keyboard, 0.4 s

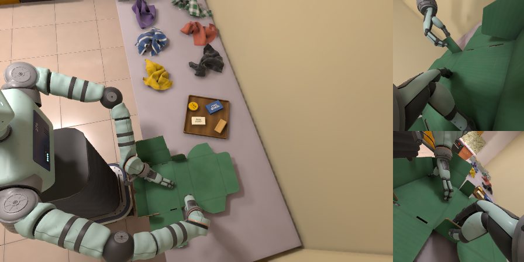R 70 1093 138, -3 100 -1, -12 1 99, 10, tips 13 26 104, 17 50 105, 3 47 105. L -64 1175 248, 17 98 -5, -94 18 28, 81, tips 13 31 89, 18 -110 90, 4 -111 90. Base. Camera 1180, 9 91 41, 99 -10 0

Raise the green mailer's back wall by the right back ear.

R> d1 s5 q2 j2 x10 thumb 0 4 0 index 0 -4 0 middle 0 -3 0
